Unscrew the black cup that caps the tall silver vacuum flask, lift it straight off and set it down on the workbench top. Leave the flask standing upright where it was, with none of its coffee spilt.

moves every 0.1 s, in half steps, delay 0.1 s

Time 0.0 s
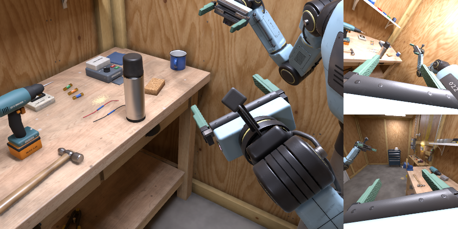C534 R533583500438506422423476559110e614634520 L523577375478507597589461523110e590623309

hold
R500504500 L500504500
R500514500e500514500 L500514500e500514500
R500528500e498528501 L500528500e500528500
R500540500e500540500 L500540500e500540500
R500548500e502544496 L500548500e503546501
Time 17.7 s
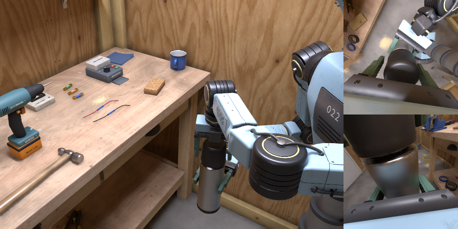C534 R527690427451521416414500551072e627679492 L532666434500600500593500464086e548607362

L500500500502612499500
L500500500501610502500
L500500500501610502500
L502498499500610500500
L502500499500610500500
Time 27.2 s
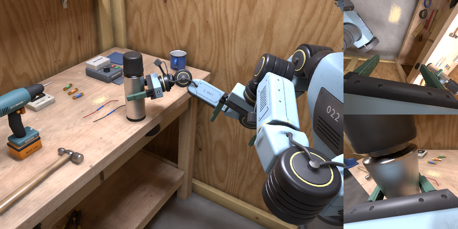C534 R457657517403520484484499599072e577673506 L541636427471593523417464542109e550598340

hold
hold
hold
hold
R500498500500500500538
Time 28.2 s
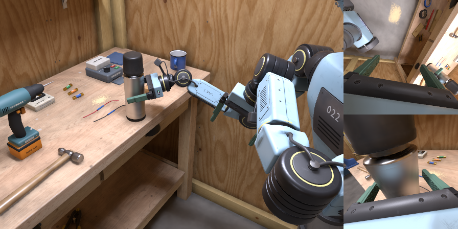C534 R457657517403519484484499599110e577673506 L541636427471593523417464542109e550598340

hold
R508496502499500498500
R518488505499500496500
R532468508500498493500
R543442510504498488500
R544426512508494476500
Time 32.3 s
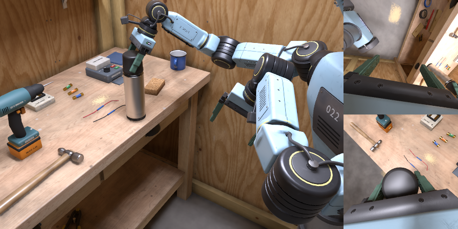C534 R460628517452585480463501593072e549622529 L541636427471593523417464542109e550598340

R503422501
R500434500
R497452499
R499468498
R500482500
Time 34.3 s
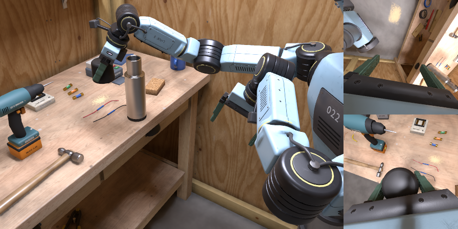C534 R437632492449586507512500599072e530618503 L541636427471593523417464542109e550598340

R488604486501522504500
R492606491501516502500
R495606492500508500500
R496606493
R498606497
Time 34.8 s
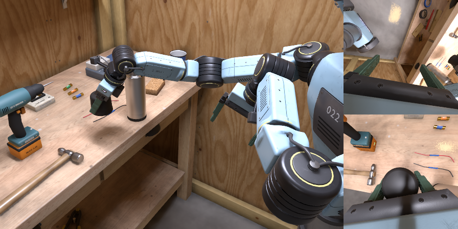C534 R434661489449585513525500597072e533631500 L541636427471593523417464542109e550598340

R500598500
R500584500
R502560499
R502538499
R500520500
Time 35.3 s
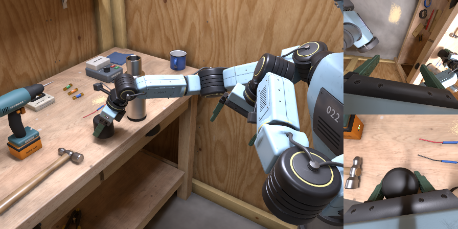C534 R434681489449585513524500597072e535638498 L541636427471593523417464542109e550598340

R500510500
hold
hold
hold
R500502500500500500524
hold
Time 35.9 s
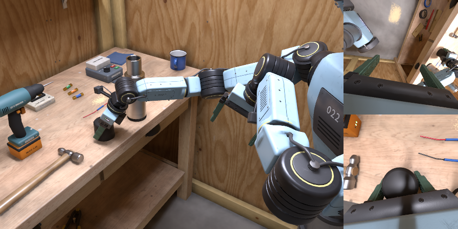C534 R434682489449585513524500597076e535639498 L541636427471593523417464542109e550598340

hold
hold
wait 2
R502494499
R508484497
R519468497
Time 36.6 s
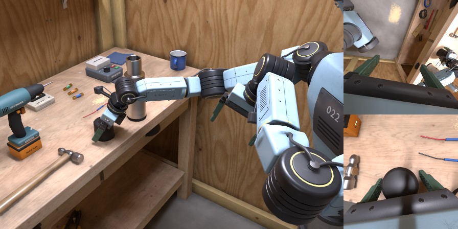C534 R435682489449585513524500597096e536639499 L541636427471593523417464542109e550598340

R530452495
R538440492500500500503
R541432490
R545428492500500500507
R549428494
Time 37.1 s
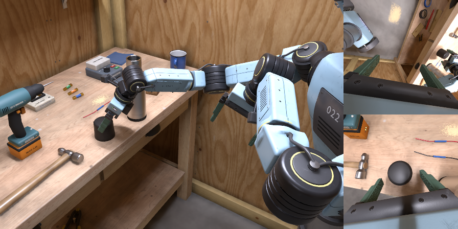C534 R444667487448585513524500597104e540637508 L541636427471593523417464542109e550598340

R550432496499500498505
R548438497
R539450498
R526468500
R514484500
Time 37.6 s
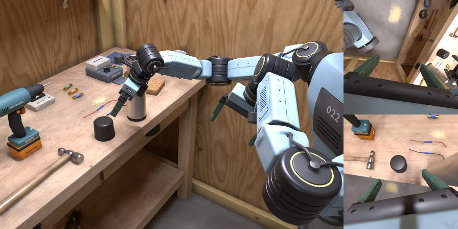C534 R456651486448585512524500597109e542634515 L541636427471593523417464542109e550598340

hold
R500498500
hold
hold
R509500492
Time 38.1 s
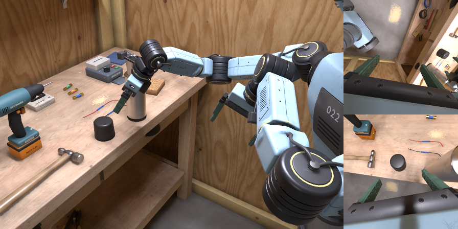C534 R457649486449585512524500597109e542634515 L541636427471593523417464542109e550598340

R518500481
R535500465e505502504
R548500452e504492509
R551500450e502482513
R545500456e498484508
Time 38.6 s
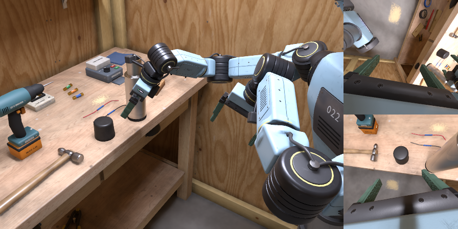C534 R467649476449585512524500597109e543633517 L541636427471593523417464542109e550598340

R532500469500500500500e498490504
R518500481e498492501
R509500492e497494499
R502500496500500500500
R500500500
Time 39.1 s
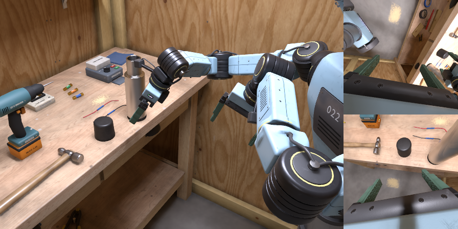C534 R472649471449585513524500597109e543631518 L541636427471593523417464542109e550598340

hold
hold
hold
hold
hold
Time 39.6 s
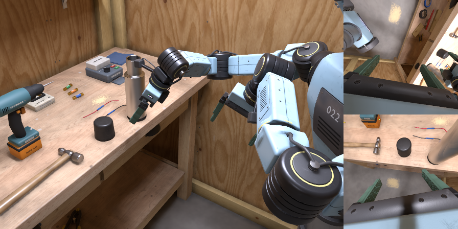C534 R472649471449585513524500597109e543631518 L541636427471593523417464542109e550598340

hold
hold
hold
hold
hold
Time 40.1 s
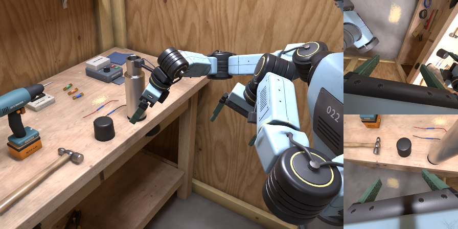C534 R472649471449585513524500597109e543631518 L541636427471593523417464542109e550598340

done
